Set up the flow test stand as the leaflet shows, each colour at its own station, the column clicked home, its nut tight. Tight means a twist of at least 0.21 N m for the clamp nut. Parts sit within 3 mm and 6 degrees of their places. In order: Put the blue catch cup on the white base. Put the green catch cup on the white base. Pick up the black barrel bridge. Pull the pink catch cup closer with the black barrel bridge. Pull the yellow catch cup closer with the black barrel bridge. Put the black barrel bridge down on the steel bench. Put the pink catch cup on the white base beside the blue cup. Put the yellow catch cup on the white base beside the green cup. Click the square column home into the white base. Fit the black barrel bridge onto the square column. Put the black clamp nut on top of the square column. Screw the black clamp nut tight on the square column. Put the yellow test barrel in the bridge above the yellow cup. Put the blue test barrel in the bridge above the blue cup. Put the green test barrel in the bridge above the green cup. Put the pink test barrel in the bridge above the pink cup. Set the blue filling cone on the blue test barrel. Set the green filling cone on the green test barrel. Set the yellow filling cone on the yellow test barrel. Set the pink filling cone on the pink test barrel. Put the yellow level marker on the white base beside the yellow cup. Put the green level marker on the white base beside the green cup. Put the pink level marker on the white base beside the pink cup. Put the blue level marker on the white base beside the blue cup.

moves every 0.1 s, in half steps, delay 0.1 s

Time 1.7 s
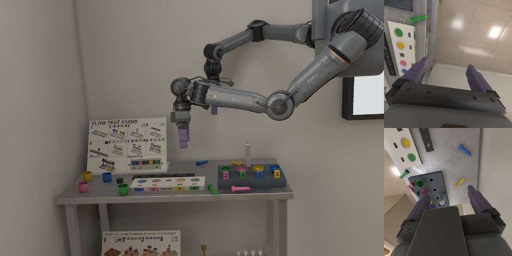C512 R524575701500600500506500600094e584478732 L489585590500600500494500400094e574548564

hold
R504500493500496500500
R511500481500492500500
R519500466500484497500
R526500451500478497500
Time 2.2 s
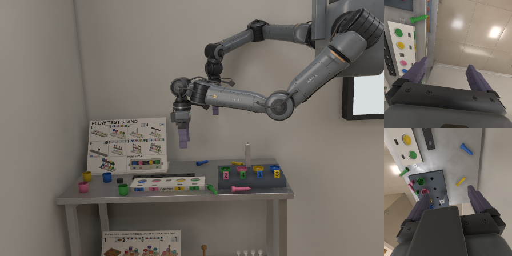C512 R526575697501600500499500600094e584478732 L489585590500600500494500400094e574548564

R535498438500472497500
R545496428501468496500
R549494424501466493500e480486477
R551492425502464491500e472482465
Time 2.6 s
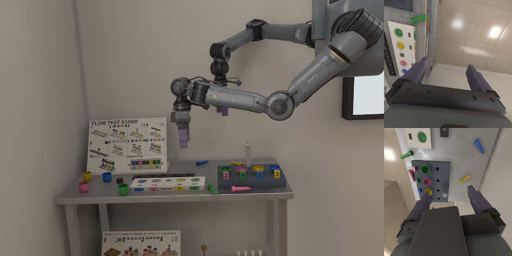C512 R535574682504600501476500597094e581476728 L489585590500600500494500400094e574548564

R552488426503464490500
R554486425503466490500e468472454
R557486427505468488500e464464440
R557484430506468487500e464470438
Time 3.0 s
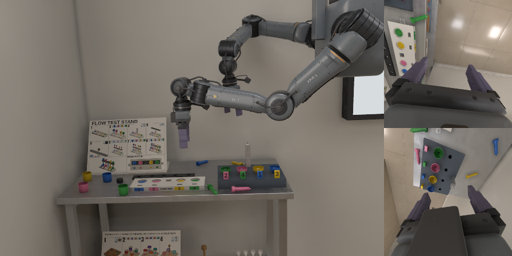C512 R546572668509599505454499589094e575472722 L489585590500600500494500400094e574548564

R558482429506466487500e465474433
R560480430508466488500e468460420
R560478433510468488500e470458409
R560476436512470486500e477454401
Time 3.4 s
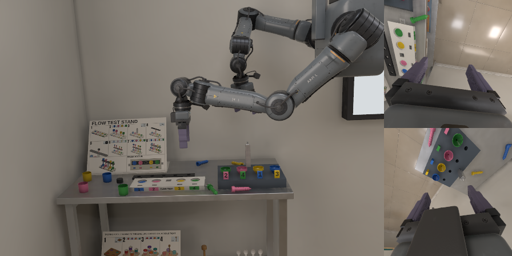C512 R560567651516597516431500572094e566463701 L489585590500600500494500400094e574548564

R562476437513470488500e483456394
R562474437513470488500e488464390
R563472438515470489500e501458382
R562470440518470489500e507464380
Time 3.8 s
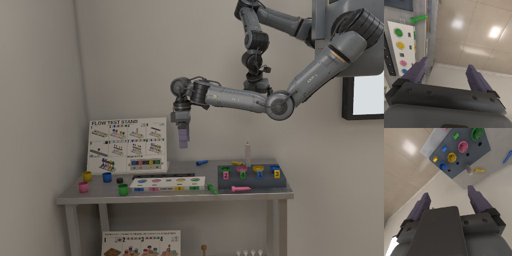C512 R574561637519593531416499554094e564453676 L489585590500600500494500400094e574548564

R562470440518470489500e516474380
R563468441518472489500e533466375
R558470447518474491500e540468385
R552472455516476493500
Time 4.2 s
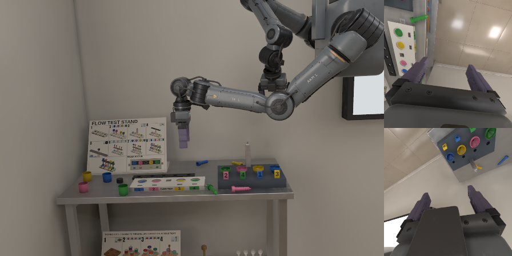C512 R588555624517586548406499535094e571446650 L489585590500600500494500400094e574548564

R541478464515482495500
R529484475511488496500
R516490485505492497500
hold
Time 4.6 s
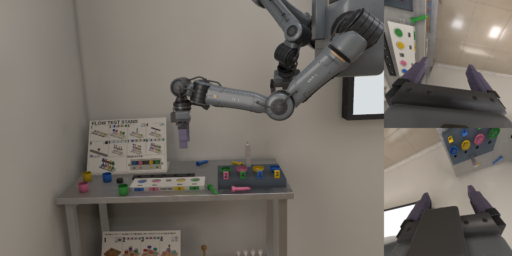C512 R595551618514581556403500524094e576445637 L489585590500600500494500400094e574548564

hold
R500500500
hold
hold
L498500496499500502500
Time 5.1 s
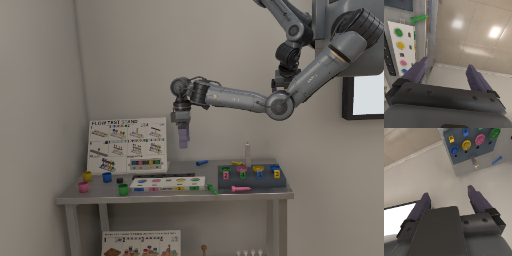C512 R595551618514581556403500524094e576445637 L489585590500600500494500400094e574548564

L493502489498502506500
L487506478495506509500
L482508469492510512500
L476508461490512518500
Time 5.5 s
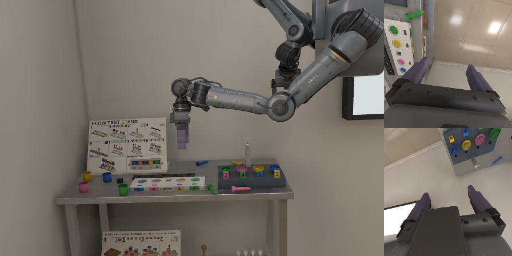C512 R595551618514581556403500524094e576445637 L487586585494600496490496401094e575550561

L471510454486516522500
L469510450484520525500
L470510448482524527500
L473510451481530528500
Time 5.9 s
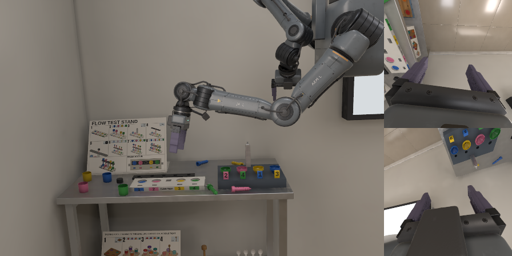C512 R595551618514581556403500524094e576445637 L480588575474596487478481404094e578554551

L478510455479536527500
L487512460479542527500e526516423
L497514458479542524500e530514415
L510512445480538520500e534510411
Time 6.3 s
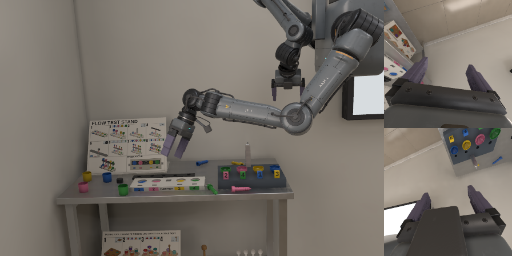C512 R595551618514581556403500524094e576445637 L477591565451586483457460419094e584557534

L519508437481532516500e538504409
L527504434481530513500e541494406
L527500441487526512500e535482406
L517496452497518513500e523466409
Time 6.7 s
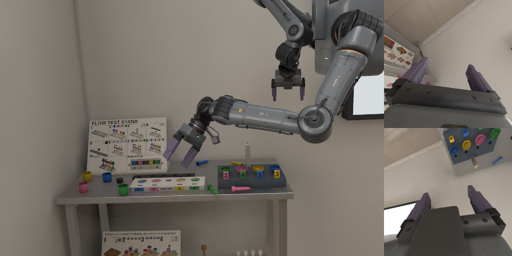C512 R595551618514581556403500524094e576445637 L482592552439578485446445437094e592556514

L511494457505510512500e511452410
L515498455511506509500e507442411
L529506448514504502500e512436415
L542516441515502495500e518430418
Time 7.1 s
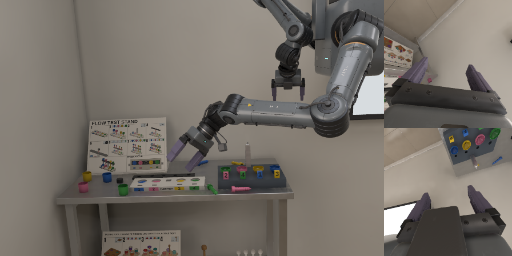C512 R595551618514581556403500524094e576445637 L486592543433574492446444437094e594547499

L557522433516500487500e521426423
L571528423517494480500e527424428
L583530415515490476500e530422437
L594528412513484472500e534420442
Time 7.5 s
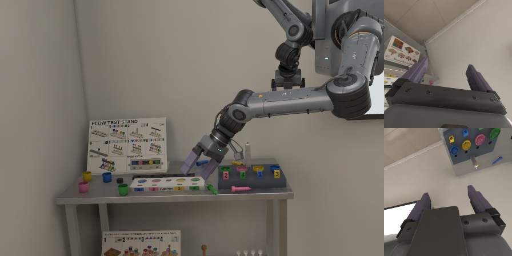C512 R595551618514581556403500524094e576445637 L502598526443582500442460429094e601527478

L606526406514480468500e538420449
L611520403513474466500e540422456
R500500500 L620514403511470465500e542424463
L620508408509466465500e542430470
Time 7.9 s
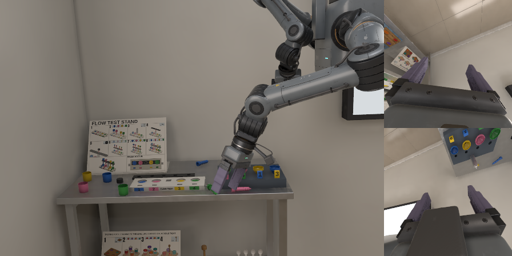C512 R595551618514581556403500524094e576445637 L527602505465594500450481415094e610510468

L622500412509464465500
L620494421507462467500
L618490430505462470500
L610486442503464471500
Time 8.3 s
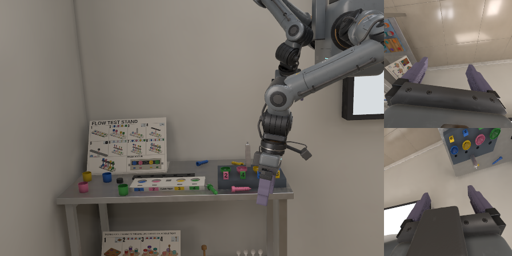C512 R595551618514581556403500524094e576445637 L553601487489599499473496404094e621495463

L601484449504466474500
L589482457501468477500e534460494
L580482465501472480500e532472496
L566484475501476483500
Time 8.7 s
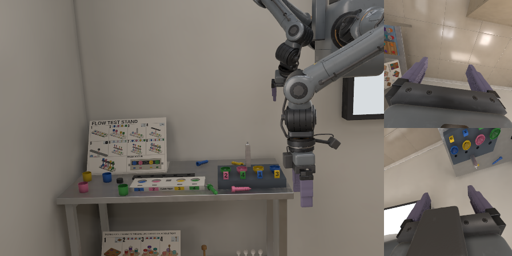C512 R595551618514581556403500524094e576445638 L574597478506600500497500400094e628486462

L552486482500480487500
L540490487501484490500
L526494491500490494500
L511498496500496497500
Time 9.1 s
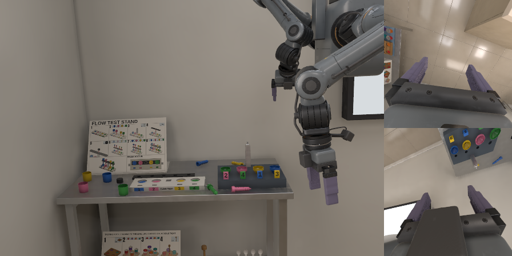C512 R595551618514581556403500524094e576445637 L583595475513599501510500400094e632482462

hold
hold
hold
B500500496
B500500490
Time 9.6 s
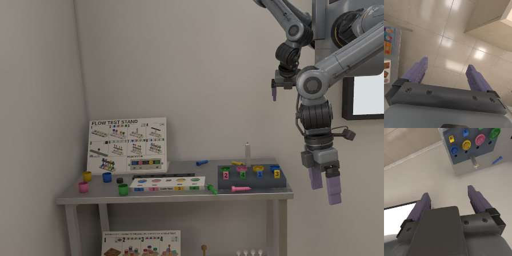C512 R595551618514581556403500524094e576445638 L583595475514599501510500400094e631482462

B500500483
B500500476
B500500469
B500500462
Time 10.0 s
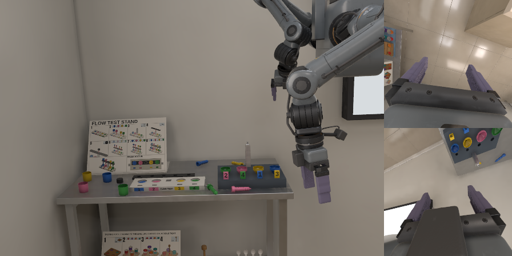C512 R595551621518581555405500530094e578445643 L576595479514599501504500400094e621482464

B500500456
B500500450
B500500445
B500500440
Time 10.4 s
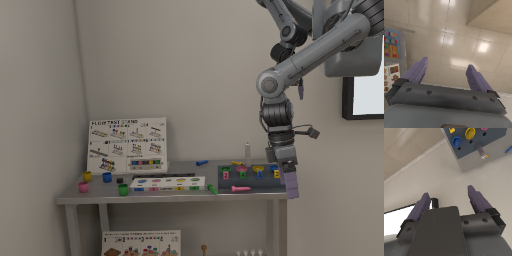C512 R598551629525581552410500543094e584445652 L558595490514599499490500401094e600482469

B500500435
B500500430
B500500427
B500500424
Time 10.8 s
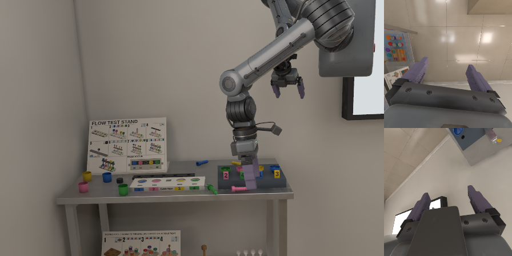C512 R603551638535581546420500561094e595445665 L536595511513599496470500405094e572482482

B500500421
B500500419
B500500418
B500500417
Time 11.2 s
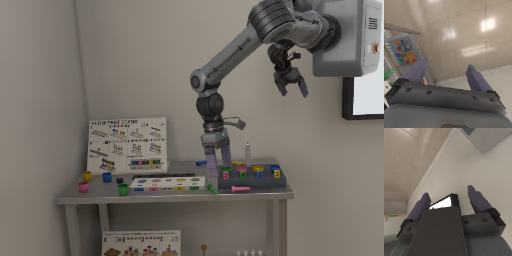C512 R612551648546581536437500578094e611445676 L516595540512599493448500415094e543482505

B500500417
B500500418
B500500418
B500500420
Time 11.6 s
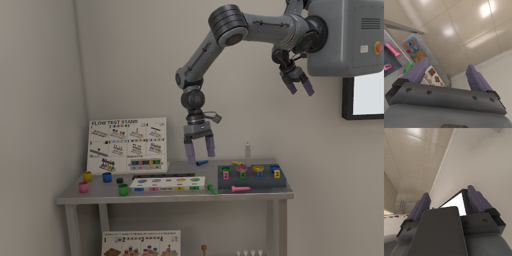C512 R623551656553581524459500591094e629445683 L503595576510599490428500431094e521482534

B500500422
B500500426
B500500429
B500500433
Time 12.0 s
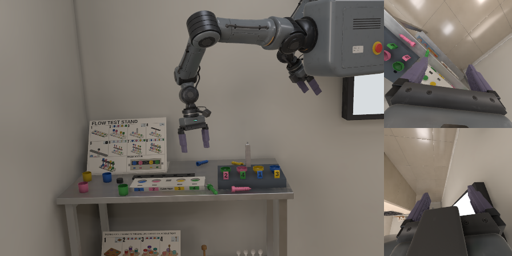C512 R635551660557581510481500598094e646445685 L499595610507599488414500450094e507482565

B500500437
B500500442
B500500447
B500500454
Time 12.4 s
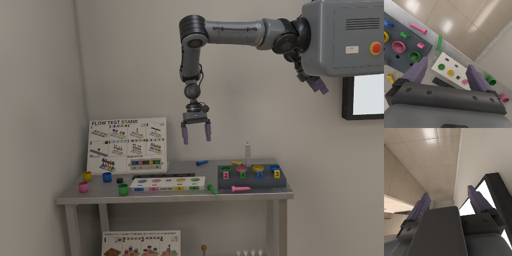C512 R645551662558581500500500600094e660445684 L502595638505599487406500467094e502482591

B500500460
B500500466
B500500472
B500500479
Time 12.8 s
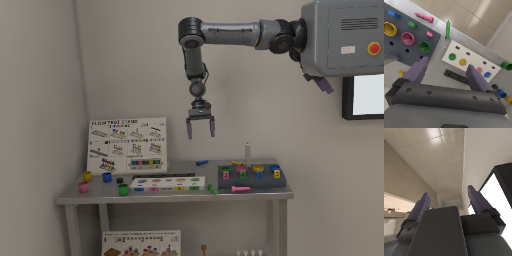C512 R651551662558581493512500599094e668445682 L507595655503599486402500478094e501482607

B500500487
B500500494
B505500498
B513499500
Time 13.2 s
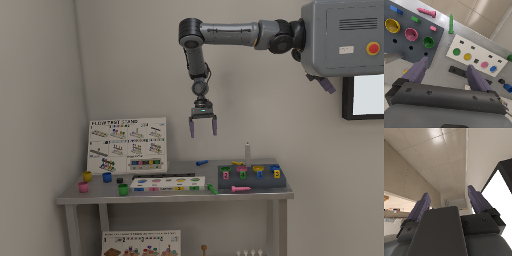C512 R653551661557581491515500599094e670445682 L509595660503599486402500481094e501482611

B518498501
B514498500
hold
hold
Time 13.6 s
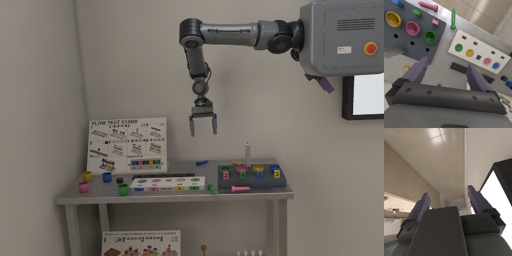C512 R653551668557581491515500599094e671445687 L509595666503599487402500481094e501482616

hold
hold
hold
L498500499500500500477
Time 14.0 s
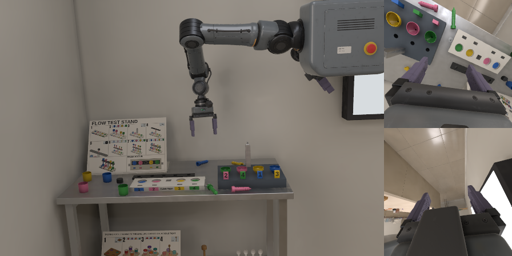C512 R653551667557581491515500599094e671445687 L509595666503599486402500481094e501482616

L490504499497506500500
L479508500496512499500
L462514502491520498500
L446518501487528500500
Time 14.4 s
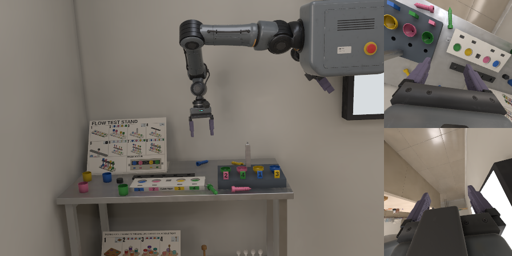C512 R653551667557581491515500599094e671445687 L504597666502598482400500490071e501485619

L438522505486532501500
L434524504486534501500
L431524501485536503500
L431522501486536504500
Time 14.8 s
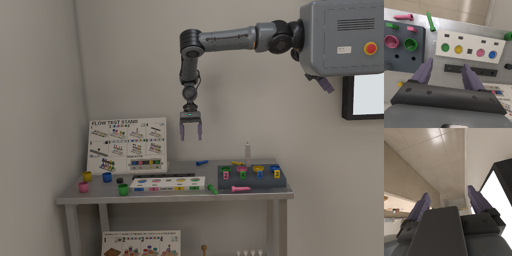C512 R653551667557581491515500599094e671445687 L490602666496596472401500516071e501494626

L431524504486536504500
L429524503485536505500
L430522506485536508500
L428522504487536510500
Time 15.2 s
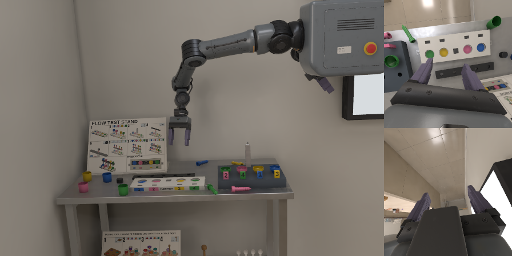C512 R653551667557581491515500599094e671445687 L475607667484592464409501542071e503503634

L428522504488536508500
L427522506489536509500
L427522509490536512500
L427524509490536512500
